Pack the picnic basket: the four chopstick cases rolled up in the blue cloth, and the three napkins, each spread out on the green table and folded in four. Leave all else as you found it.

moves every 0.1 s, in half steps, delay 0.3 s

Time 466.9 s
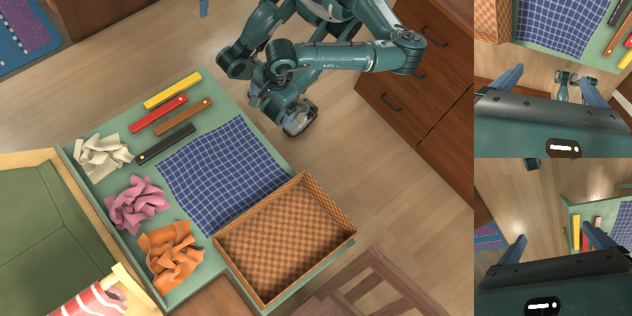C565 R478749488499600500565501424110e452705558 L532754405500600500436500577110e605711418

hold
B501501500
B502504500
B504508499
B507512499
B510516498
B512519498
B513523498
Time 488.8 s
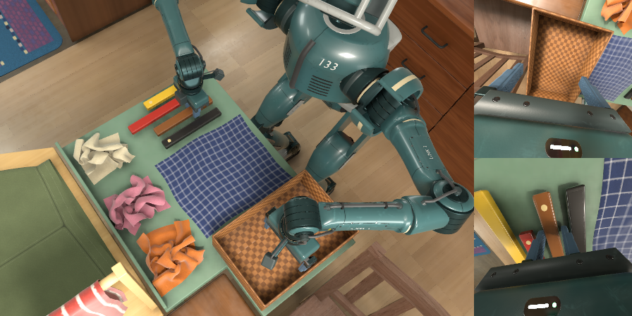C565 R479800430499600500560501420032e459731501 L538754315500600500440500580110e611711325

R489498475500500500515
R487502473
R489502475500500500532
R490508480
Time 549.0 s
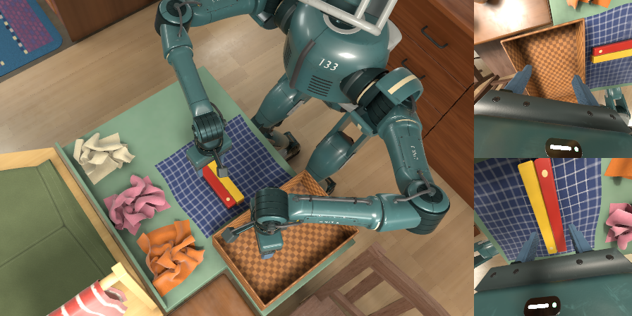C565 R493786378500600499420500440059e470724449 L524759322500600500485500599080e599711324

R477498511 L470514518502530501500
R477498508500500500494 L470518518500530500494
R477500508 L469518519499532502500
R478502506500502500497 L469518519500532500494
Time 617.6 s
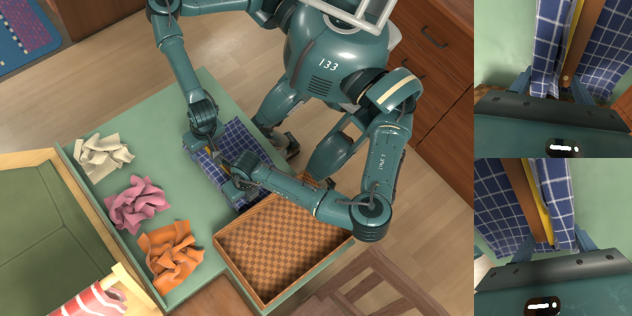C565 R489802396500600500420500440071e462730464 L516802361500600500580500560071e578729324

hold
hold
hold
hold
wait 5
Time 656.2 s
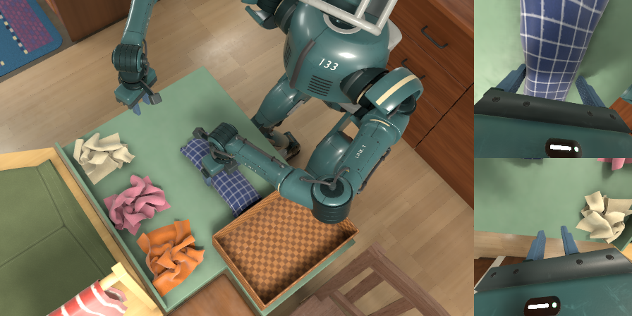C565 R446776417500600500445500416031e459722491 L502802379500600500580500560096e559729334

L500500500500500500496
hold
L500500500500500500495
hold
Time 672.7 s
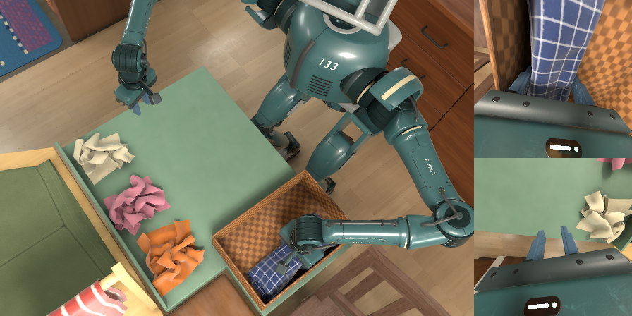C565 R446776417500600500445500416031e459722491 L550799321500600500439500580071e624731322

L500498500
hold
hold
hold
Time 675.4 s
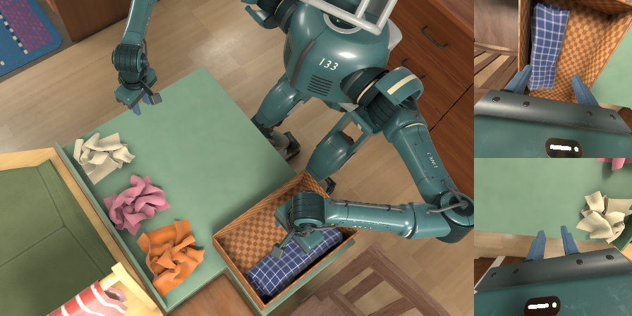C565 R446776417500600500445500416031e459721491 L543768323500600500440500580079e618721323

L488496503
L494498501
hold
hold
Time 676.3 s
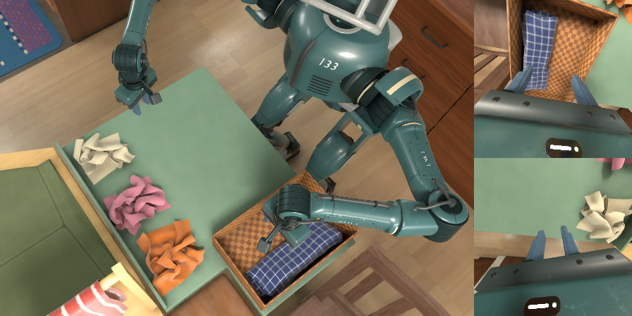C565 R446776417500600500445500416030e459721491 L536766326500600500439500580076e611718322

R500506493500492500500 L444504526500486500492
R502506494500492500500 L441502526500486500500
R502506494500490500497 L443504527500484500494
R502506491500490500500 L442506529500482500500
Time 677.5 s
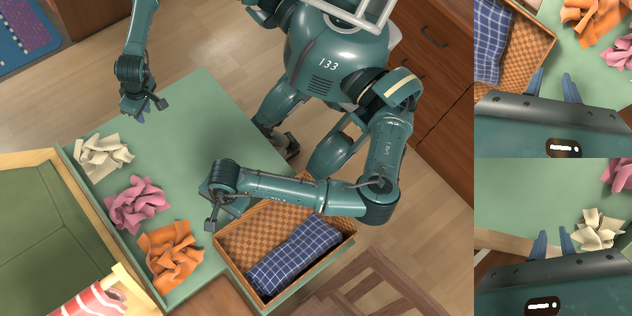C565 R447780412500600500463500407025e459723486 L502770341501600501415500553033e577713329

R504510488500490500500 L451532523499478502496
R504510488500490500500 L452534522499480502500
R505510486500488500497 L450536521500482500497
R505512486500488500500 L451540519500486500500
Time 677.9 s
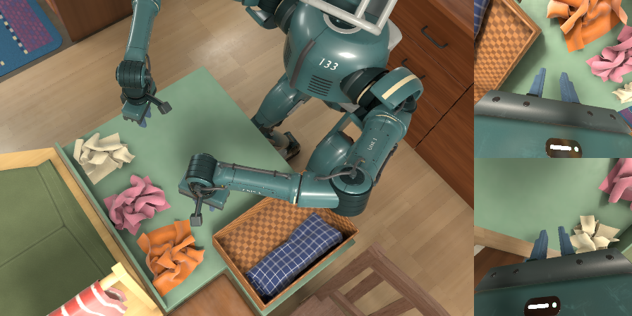C565 R448781409500600500470500405022e459724483 L490776347501600500407501538025e565715334

R505514486500490500500 L457544518499488502500
R505516486500490500500 L462548514499490502500
R504516488500492500500 L467550511502492501497
R503516490500494500500 L471550509
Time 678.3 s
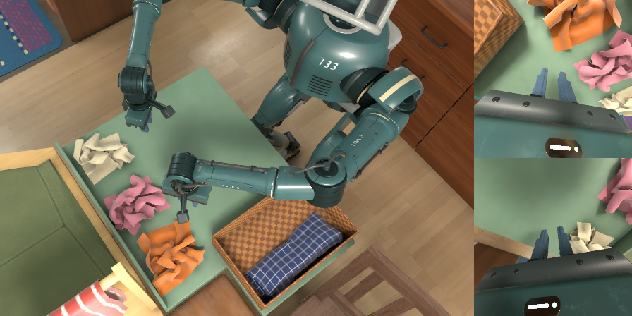C565 R449784406500600500478500402019e459725481 L480784351501600500403501525022e554720340

R503514490500494500500 L477544508499496502500
R503510492 L485532507e487514515
R502506497498498499500 L492518501e489502512
R501502498 L496506499e496500505
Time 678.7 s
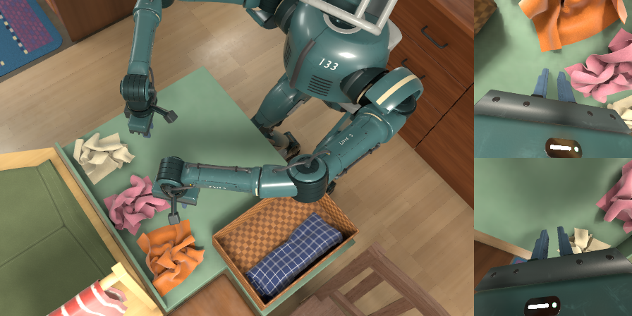C565 R450787404500600501484501401019e459727478 L473795353500600501402500520019e547728346

hold
hold
hold
L501502498
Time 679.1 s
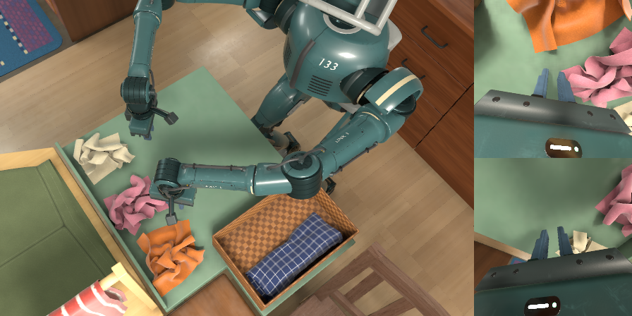C565 R450788403500600500486500401019e459728477 L471798354500600500402500519019e544730348

L501506498
L502512497
L500514497
L492510497
L486504499
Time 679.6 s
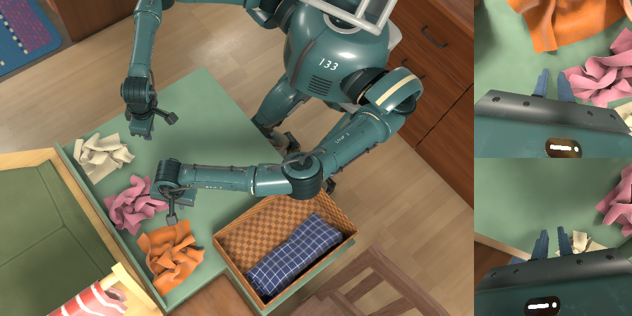C565 R451788403500600500486500401019e459728477 L471799353500600500402500519019e545730348

L482502501
L480500503
L482500504
L482500504
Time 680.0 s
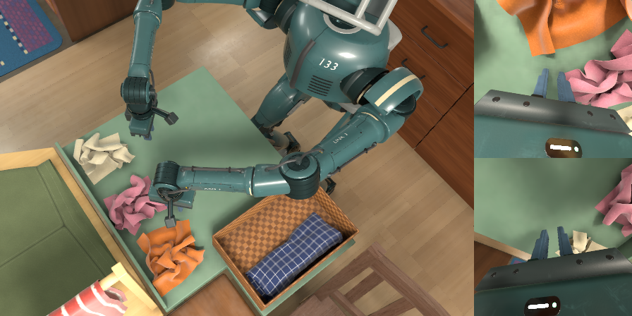C565 R451788403500600500486500401019e459728477 L470801353500600500402500519019e543732349

L482500504
L484500505
L488500503
L493500502
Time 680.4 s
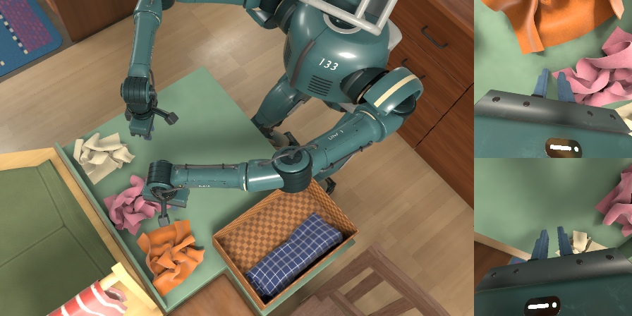C565 R451788403500600500486500401019e459728477 L466801353500600500402500519019e540735354

L497500500
hold
hold
L499500502
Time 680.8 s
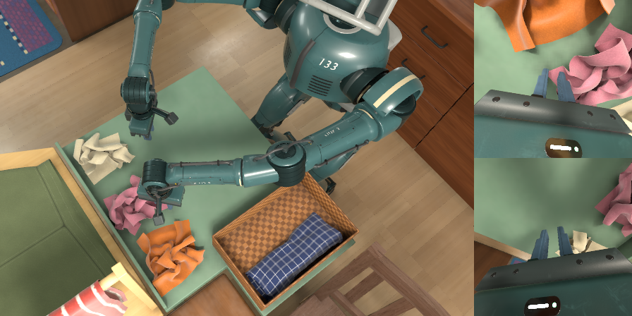C565 R451788403500600500486500401019e459728477 L463801354500600500402500519019e537736358

L497502500
L497502500
L497502500
hold
hold
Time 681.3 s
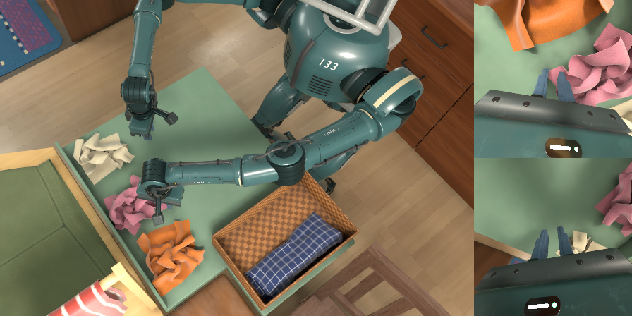C565 R451788403500600500486500401019e459728477 L463801354500600500402500519019e537736359

hold
L500502500
L500504500
L500508500
L500510500
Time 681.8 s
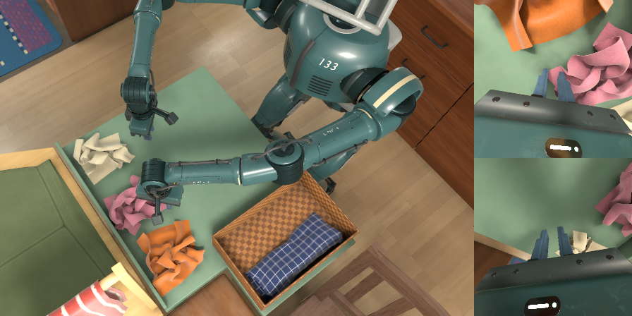C565 R451788403500600500486500401019e459728477 L462802354500600500402500519019e536737359

hold
hold
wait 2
L500508500
hold
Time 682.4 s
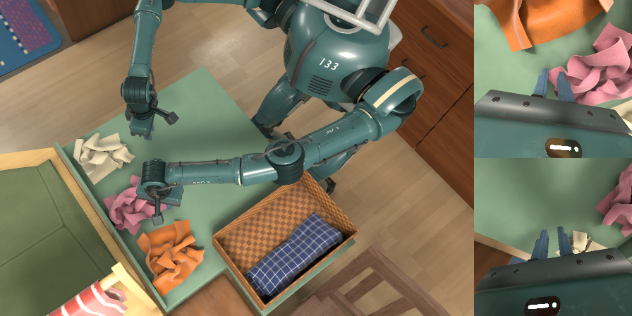C565 R451788403500600500486500401019e459728477 L462802354499600500402499519019e537737359

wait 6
L500508500500500497495
L497506500
L497508500500500500495
L497508500500500500500
L497508500498500499497
L496508502
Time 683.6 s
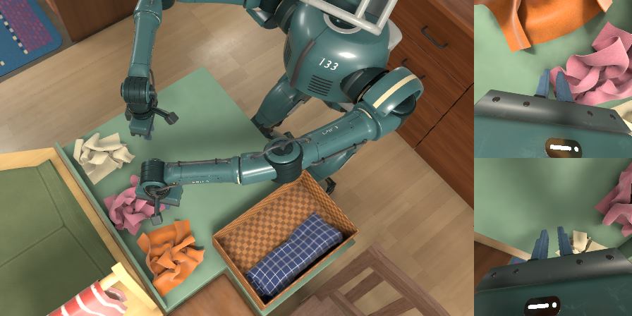C565 R451788403500600500486500401019e459728477 L462802355500600500402500519014e536738361

L497508500501500498495
L497508500
L497506500
hold
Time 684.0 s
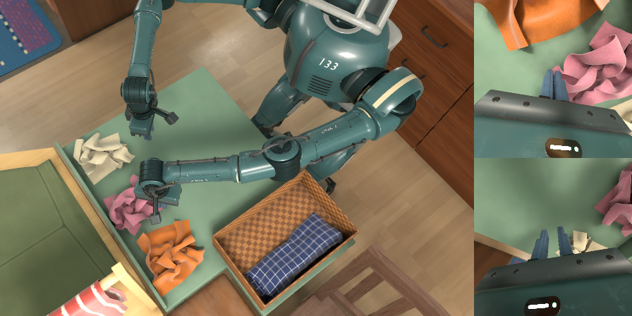C565 R451788403500600500486500401019e459728477 L461802355500600500402500519004e535738362

L500508500
hold
hold
hold
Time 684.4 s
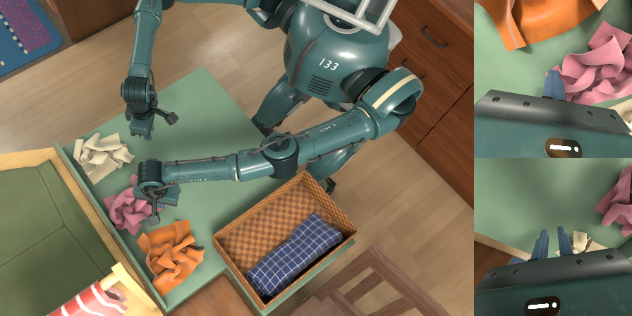C565 R451788403500600500486500401019e459728477 L460802355500600501402500519000e534739364

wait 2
L502508501
L504506501
L507506500
L512506501
L516506502
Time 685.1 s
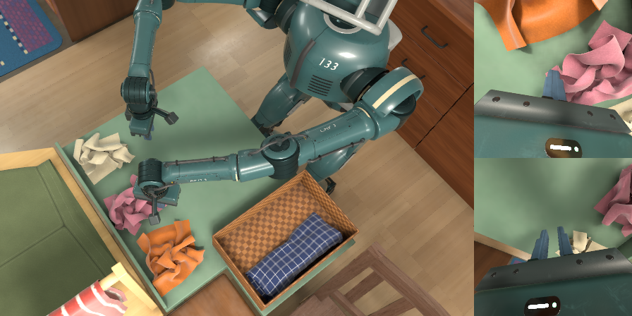C565 R451788403500600500486500401019e459728477 L460802355500600501402500519000e534739363

L517506500
L517506500
L517506500
L520506500
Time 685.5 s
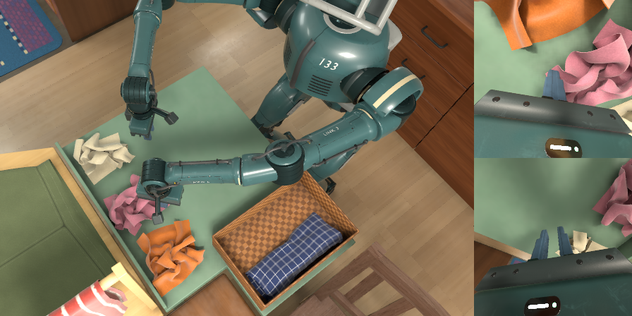C565 R451788403500600500486500401019e459728477 L463802355500600501402500519000e537737359

L520506500
L518506499
L517506500
L519506501
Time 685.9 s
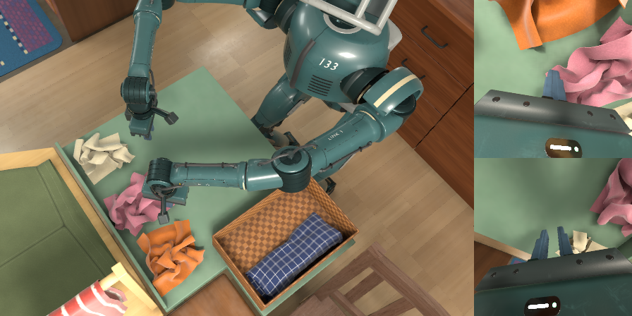C565 R451788403500600500486500401019e459728477 L466802355500600501402500519000e540735354

L519506501
L517506500
L517506500
L518506499
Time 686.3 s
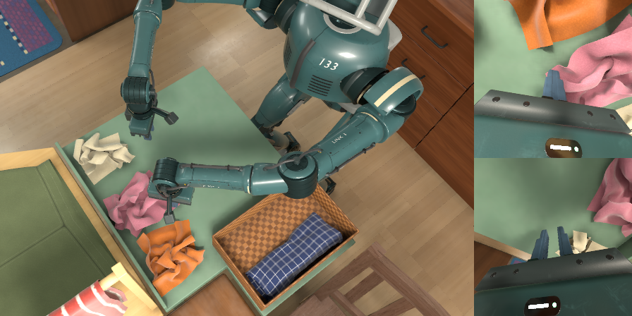C565 R451788403500600500486500401019e459728477 L470802356500600500402500519000e543734350

L517506500
L516506499
L512506501
L507506500
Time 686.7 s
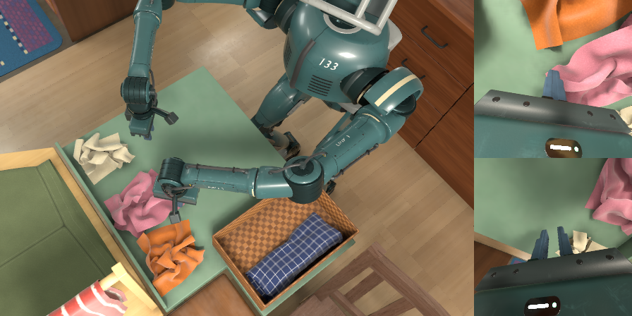C565 R451788403500600500486500401019e459728477 L473802356500600501402499519000e546732347

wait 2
L503502500
L503500500
L501494498
L501488498
L500486500
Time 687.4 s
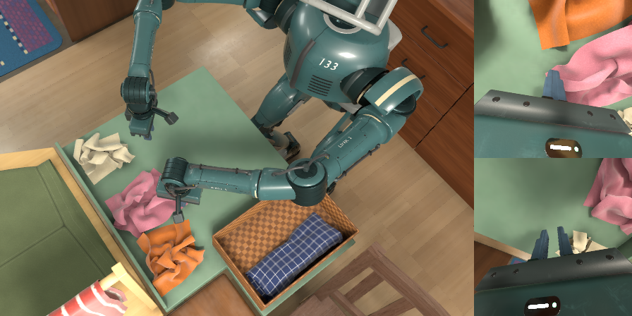C565 R451788403500600500486500401019e459728477 L475802356500600501402500519000e547732345

L500486500500500500510
L501488498500500500506
L504492498500500500520
L504494501
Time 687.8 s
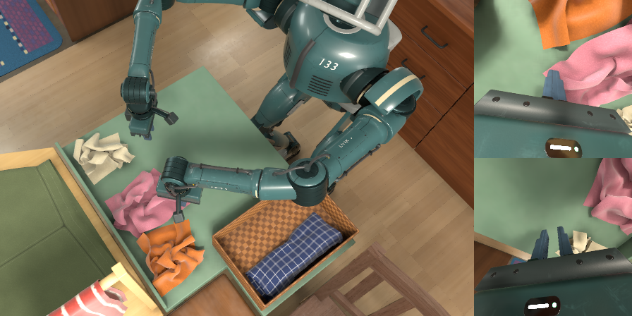C565 R451788403500600500486500401019e459728477 L475800356500600501402500519000e547731345

L504496501500500500524
hold
hold
hold
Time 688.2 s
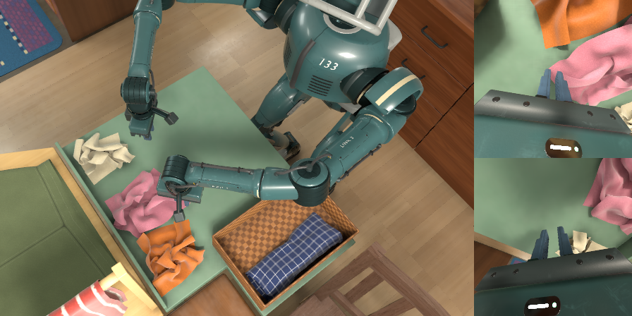C565 R451788403500600500486500401019e459728477 L476798356500600500402500519015e548730344

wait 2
L500500500500496500500
L500500500500492500500
L498500499500484500500
R499500502 L500500497498478499497
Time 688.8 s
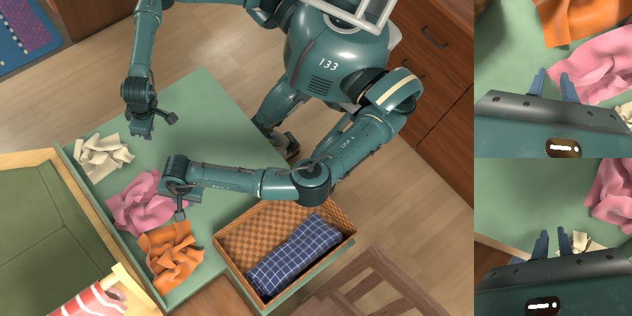C565 R451788403500600500486500401019e459728477 L476798356500600500402500519030e548729344

R498500503 L501500498498472499500
R499500504 L501500498500468500500
R498500506502498501500 L500500497500466500500
R498500506 L500500497500468500500e498492503
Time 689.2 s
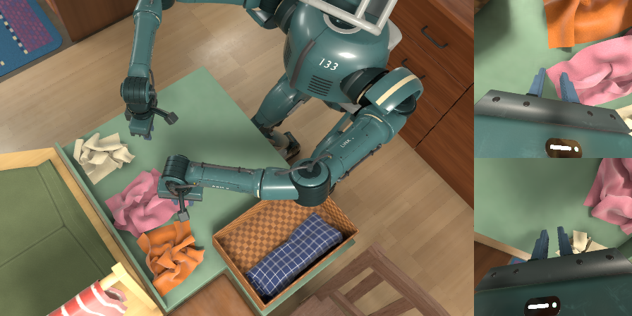C565 R450788403500600500486500401019e459728477 L476798355501600500400501506027e548729344

R497500508 L500500497500468500500
R497500508 L498500496499466502500
R496500509 L498500496498468499500
R497500510 L500500497498468499500
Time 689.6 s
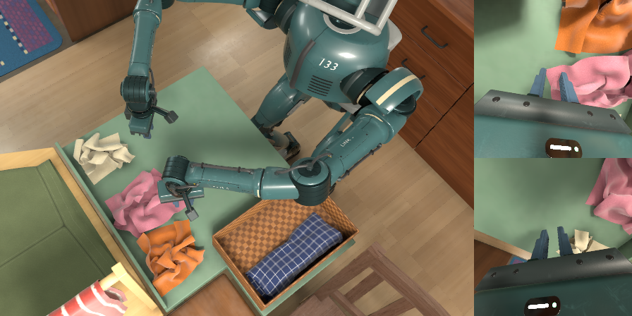C565 R450788404500600501486501401019e459728478 L476798355501600500402501481027e548729344

R496500512 L498504499500468500500
R497500510 L498510499500468500500
R499500512 L498514499500474500500
R499500512 L498514499500480500500
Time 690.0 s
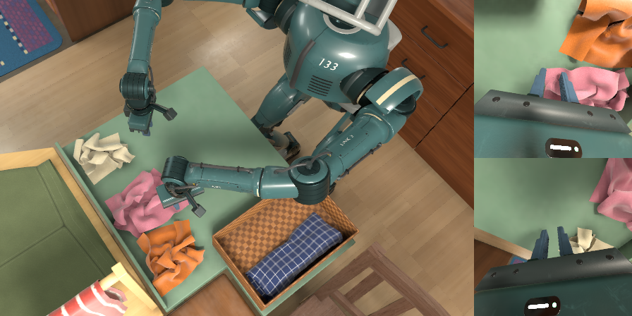C565 R449788406500600501486501401019e459728480 L476798354501600499410500457027e548728345

R498500509 L498512499500486500500
R499500504 L498508499500492500500
hold
R499500502
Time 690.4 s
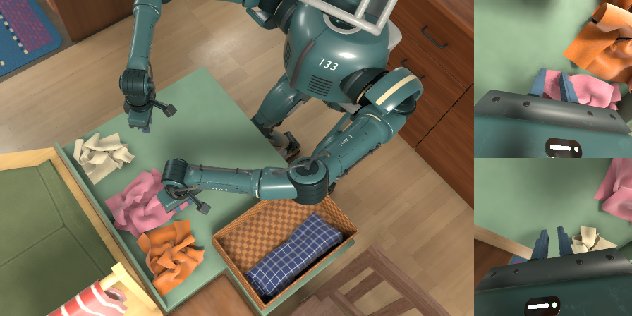C565 R449788409500600501486501401019e459728483 L475800354501600500419500441027e547729345

hold
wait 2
L500504500
L500508500
L500510500
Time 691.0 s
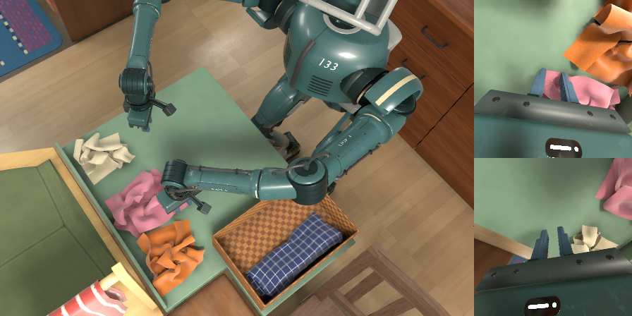C565 R449788409500600501486501401019e458728483 L475801354501600500420500440027e547730345

L500510500
hold
hold
hold
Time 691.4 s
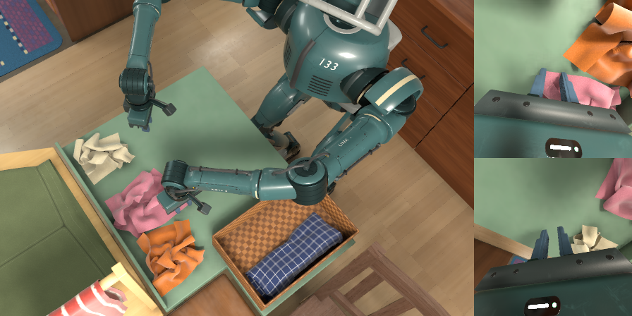C565 R449788409500600501486501401019e458728483 L475802354500600500420500440027e547731345

hold
hold
L500508500
hold
hold
L502506501
hold
hold
L500506500500500500495
L500508500
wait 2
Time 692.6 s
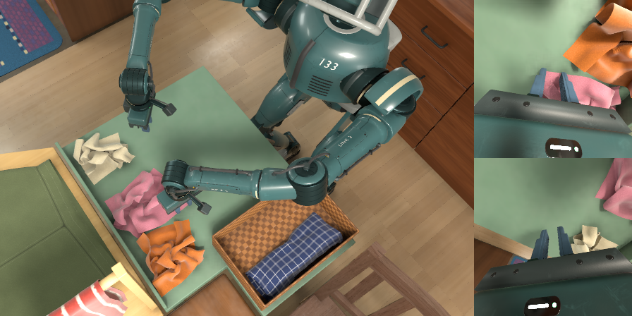C565 R449788409500600501486501401019e458728483 L475802354500600500420500439027e547731345

L503508500501500498496
hold
L503508500500500500497
hold
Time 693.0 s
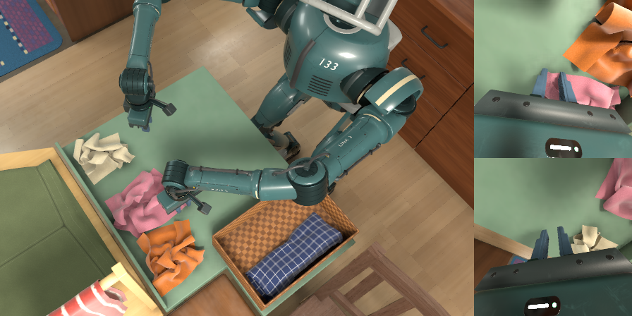C565 R449788409500600501486501401019e458728483 L475802354500600500420500439019e547731345

L502508501500502497497
hold
L500508500501500498497
hold
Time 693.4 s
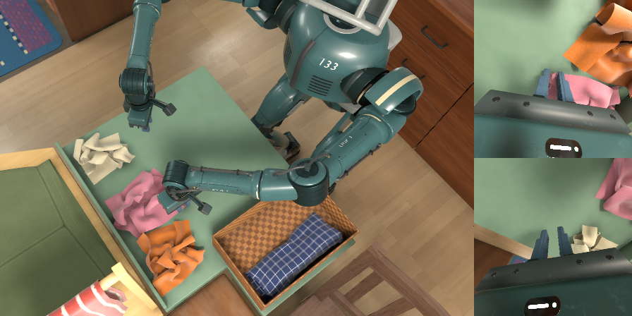C565 R449788409500600501486501401019e458728483 L475802354499600500420499439013e548731344

L503508500500500500497
hold
hold
hold
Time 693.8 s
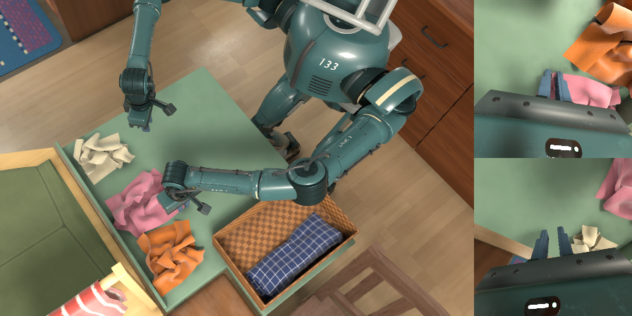C565 R449788409500600501486501401019e458728483 L475802354500600500420500440006e547731345

L502508501500500497495
hold
hold
hold
hold
